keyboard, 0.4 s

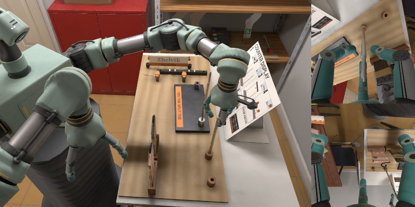R -176 560 345, 0 100 0, 56 0 83, 142, tips 0 -82 147, 71 41 147, -71 41 147. L 209 656 542, 0 100 0, -7 0 -100, 36, tips 0 26 146, 22 -13 146, -23 -13 146. Base. Camera 1730, -1 73 68, 100 2 0

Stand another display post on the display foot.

L> x8 thumb 0 -4 0 index -5 2 0 middle 4 2 0
